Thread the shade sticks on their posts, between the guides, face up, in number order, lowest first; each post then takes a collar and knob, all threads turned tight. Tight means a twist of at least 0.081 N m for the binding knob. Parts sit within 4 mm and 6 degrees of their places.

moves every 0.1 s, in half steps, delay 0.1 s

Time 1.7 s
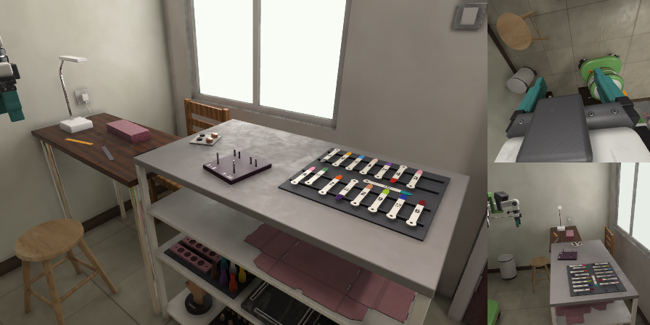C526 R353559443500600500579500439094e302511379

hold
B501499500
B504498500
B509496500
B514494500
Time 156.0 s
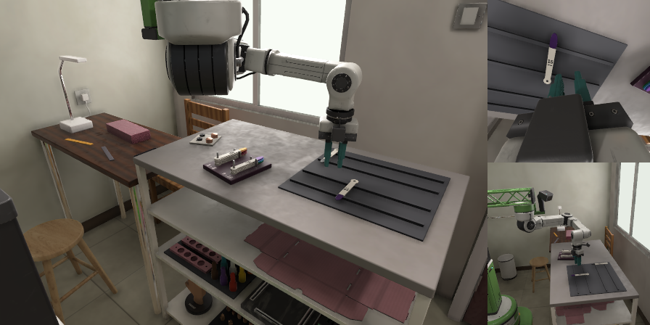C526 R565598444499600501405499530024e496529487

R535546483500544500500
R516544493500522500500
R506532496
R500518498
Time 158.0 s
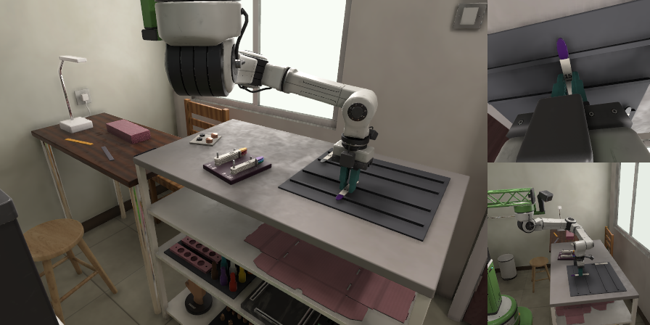C526 R574614440500600500422500563015e506538484

R498470500500500500504
R492448503500492500500
R482434507500480500500e481462509
R463436519500456500500e457462513
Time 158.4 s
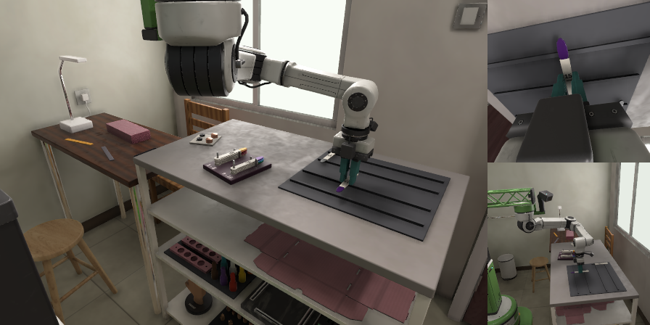C526 R573606441500600500420500560015e505535485

R442452528500430500500e429474515
R428474533498414500500e414494510
R426490535498410500500e408500507
R426498535500410502500e408506503
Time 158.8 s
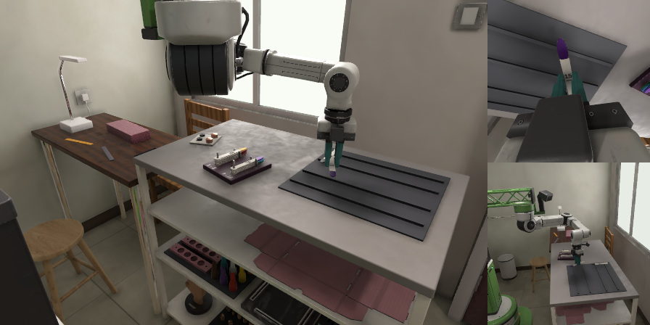C526 R560597447501600500401501512015e491529488

R424500535500410502500e406508497
R426500535500410500500
R426500537500410500500
R426500537500410500500
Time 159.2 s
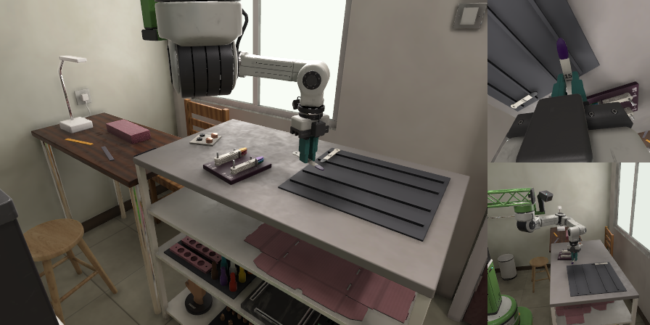C526 R545597454501600500414501448015e471531487

R424500535500410502500e408506474
R426500535500410502500e410504470
R426500535500410500500e411508462
R426500535500410500500e411508458
